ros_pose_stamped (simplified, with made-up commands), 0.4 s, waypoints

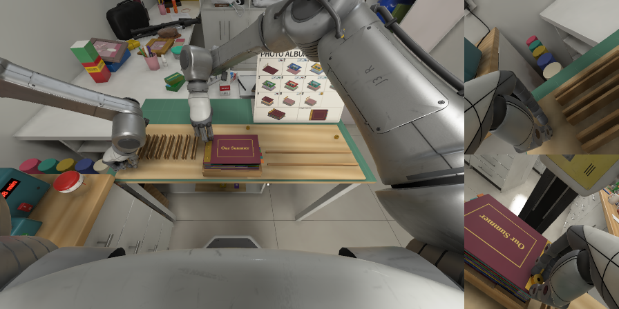R 510 87 113, 0 -1 -100, -100 -6 0, 12, tips 16 35 134, 26 63 136, 7 63 136, -11 43 71. L 431 386 24, 1 0 -100, 0 -100 0, 0, tips 17 -42 133, 18 -61 134, 7 -47 79, -11 -44 69. Base. Head 0 55. Camera 126 2 537, 57 0 -82, 0 -100 0
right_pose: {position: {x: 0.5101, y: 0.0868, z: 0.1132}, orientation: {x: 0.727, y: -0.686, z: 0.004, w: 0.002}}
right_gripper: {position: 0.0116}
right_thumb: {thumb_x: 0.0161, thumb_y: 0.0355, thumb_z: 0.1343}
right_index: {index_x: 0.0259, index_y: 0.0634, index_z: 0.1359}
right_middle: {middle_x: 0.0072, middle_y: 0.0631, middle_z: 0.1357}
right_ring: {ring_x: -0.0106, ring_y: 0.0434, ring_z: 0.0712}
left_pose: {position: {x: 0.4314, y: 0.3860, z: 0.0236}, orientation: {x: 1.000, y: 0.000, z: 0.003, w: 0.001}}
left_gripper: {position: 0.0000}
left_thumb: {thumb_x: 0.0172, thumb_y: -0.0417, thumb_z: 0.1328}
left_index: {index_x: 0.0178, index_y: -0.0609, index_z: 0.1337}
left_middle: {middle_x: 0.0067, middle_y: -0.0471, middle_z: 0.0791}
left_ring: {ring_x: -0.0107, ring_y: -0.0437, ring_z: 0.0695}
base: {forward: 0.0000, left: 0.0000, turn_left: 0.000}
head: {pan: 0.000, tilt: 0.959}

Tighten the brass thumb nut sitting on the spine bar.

right_pose: {position: {x: 0.5100, y: 0.0863, z: 0.1126}, orientation: {x: 0.365, y: -0.931, z: 0.003, w: -0.001}}
right_gripper: {position: 0.0000}
right_thumb: {thumb_x: 0.0172, thumb_y: 0.0519, thumb_z: 0.1288}
right_index: {index_x: 0.0237, index_y: 0.0553, index_z: 0.1328}
right_middle: {middle_x: 0.0060, middle_y: 0.0550, middle_z: 0.1315}
right_ring: {ring_x: -0.0106, ring_y: 0.0434, ring_z: 0.0665}
left_pose: {position: {x: 0.4312, y: 0.3865, z: 0.0175}, orientation: {x: 1.000, y: -0.003, z: -0.001, w: 0.006}}
left_gripper: {position: 0.0039}
left_thumb: {thumb_x: 0.0167, thumb_y: -0.0375, thumb_z: 0.1342}
left_index: {index_x: 0.0170, index_y: -0.0656, index_z: 0.1352}
left_ring: {ring_x: -0.0107, ring_y: -0.0440, ring_z: 0.0682}
base: {forward: 0.0000, left: 0.0005, turn_left: 0.000}
head: {pan: -0.001, tilt: 0.958}
